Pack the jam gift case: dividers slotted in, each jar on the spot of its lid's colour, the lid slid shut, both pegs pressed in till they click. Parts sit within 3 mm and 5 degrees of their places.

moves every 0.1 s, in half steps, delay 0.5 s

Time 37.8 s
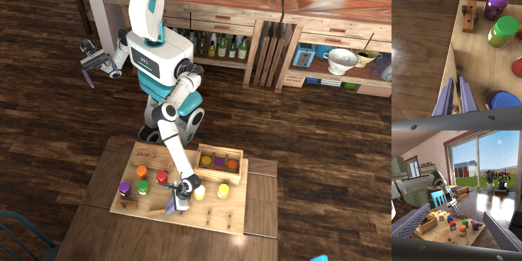C552 R391743514551507414416525452128e373804605 L472828384459591493484500599005e470726445

L506444506
L519436519500502500500
L538436538500504500500
L554446554502504501500
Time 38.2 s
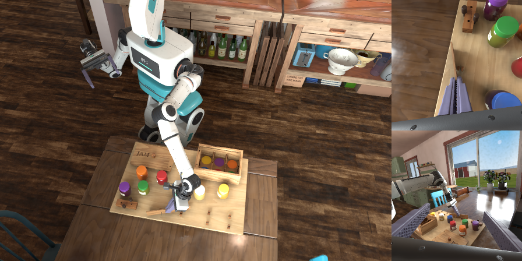C552 R391743514551507414416525452128e373804605 L472827384460591493484500599003e470726445

L564460566503506499500
L569472572503506499500
L569478572502506501500
L571482572500506500500
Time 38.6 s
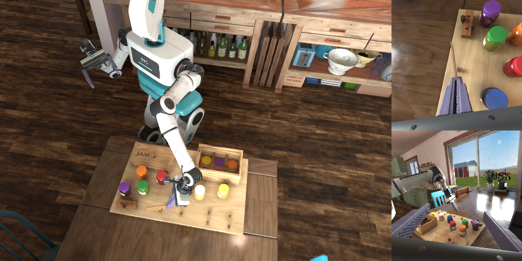C552 R391743514551507414416525452128e373804605 L474816386460591493484501599003e469717447

L573484573500506500500
L573482573503506499500
L571482572503506499500
L571482572503506499500
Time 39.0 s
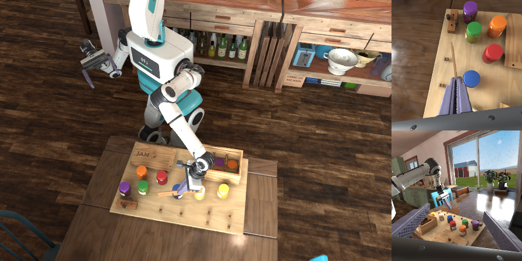C552 R391743514551507414416525452128e373804605 L487806399460591495488500599003e470706451

L571482572502506501500
L573482571500506500500
L573484571501506498500e554480503
L568492569503506499500e583452522
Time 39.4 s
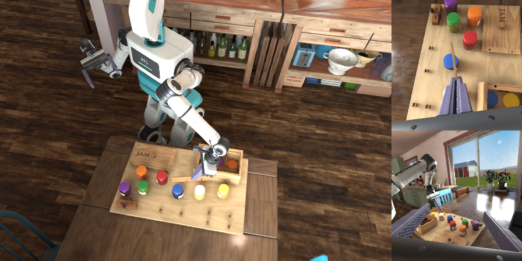C552 R391743514551507414416525452128e373804605 L503802415459591496492501600003e477700451

L561504563502506501500e612436542
L547518548e600452542
L527528526501502498500e564482524
L510522508e531496508
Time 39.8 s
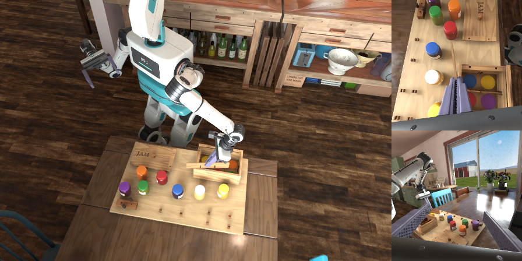C552 R391743514551507414416525452128e373804605 L519798431459591498496501600003e486696451

L502510501
hold
hold
hold
